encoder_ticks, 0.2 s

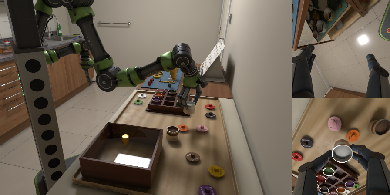R joints 53 15 103 31 -91 135, 425 -584 116, 0 0 -100, -100 1 0, 42, tips 0 -28 145, 12 30 147, -12 30 146. L joints -1 -35 139 0 -109 1, 308 218 56, 57 0 -82, -82 0 -57, 126, tips 0 75 145, 12 -74 147, -12 -74 147. Torso joints 642. Base. Camera -215 -1165 510, 52 76 -40, 82 -57 1
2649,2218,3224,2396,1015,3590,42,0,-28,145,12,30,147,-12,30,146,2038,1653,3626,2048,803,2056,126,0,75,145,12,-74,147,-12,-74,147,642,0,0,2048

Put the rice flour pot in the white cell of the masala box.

2559,2170,3308,2358,1016,3668,27,0,-13,141,12,17,143,-12,17,143,2039,1653,3626,2048,803,2055,126,0,75,145,12,-74,147,-12,-74,147,642,0,0,2048
